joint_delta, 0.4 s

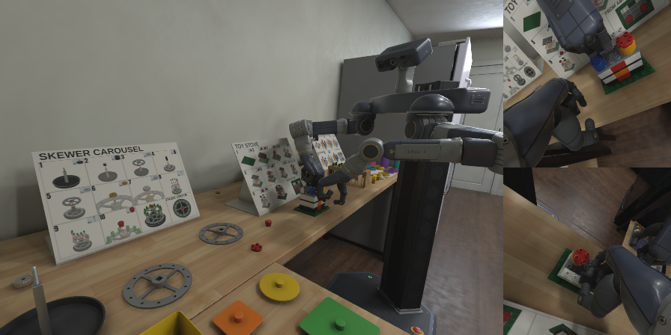R joints -2 85 -85 64 102 -88 -63, 434 73 96, 14 -29 -95, -62 72 -31, 4, tips 18 33 107, 19 59 108, 7 44 64, -10 41 57, -21 41 52. L joints 81 83 -99 117 83 -48 -5, 413 229 76, 0 -1 -100, -76 65 0, 14, tips 18 -27 106, 17 -67 108, 7 -43 74, -10 -40 66, -22 -39 60. Torso joints 519. Base. Camera 764 988 373, -10 -97 -21, -100 9 2

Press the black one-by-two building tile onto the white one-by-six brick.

R540449562461566488415496t501508496i501492496m500501499r500502498l500501499 L500500500500500500500499t500500500i500500500m500500500r500500499l500500500 B500500500
